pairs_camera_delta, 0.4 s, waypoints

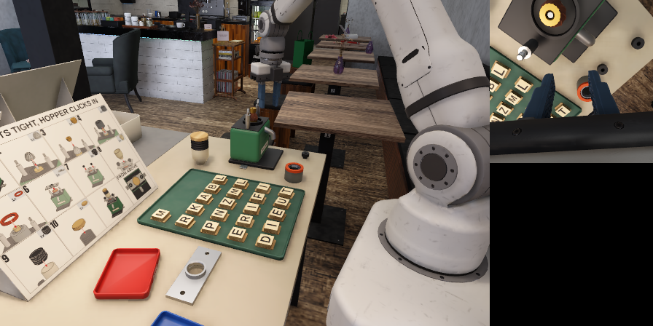R 73 -186 984, -2 88 47, 90 -19 40, 38. Base. Camera 500, 2 -89 -46

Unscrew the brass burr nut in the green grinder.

position x=-43 y=-11 z=+53 rotation rx=+0.1 ry=+0.0 rz=+0.1 | base forward=+0 left=+0 turn_left=+0.0
